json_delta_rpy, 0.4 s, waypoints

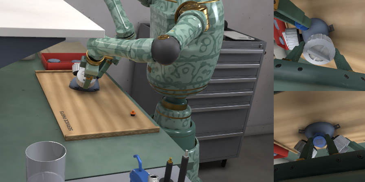R 401 77 77, 50 4 -87, -15 99 -4, 34. L 458 143 77, 11 -57 -81, 14 82 -56, 78. Base. Camera 631 1540 570, -25 -90 -35, -97 23 11

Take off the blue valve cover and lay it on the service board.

{"right": {"position": {"x": -7.1, "y": -0.8, "z": 11.9}, "rotation": {"roll": 0.0, "pitch": -0.1, "yaw": 0.0}, "grip": 0.18}, "left": {"position": {"x": -0.5, "y": -0.2, "z": -0.5}, "rotation": {"roll": 0.3, "pitch": 0.5, "yaw": -0.3}, "grip": 0.59}, "base": {"forward": 0.0, "left": -0.1, "turn_left": 0.0}}
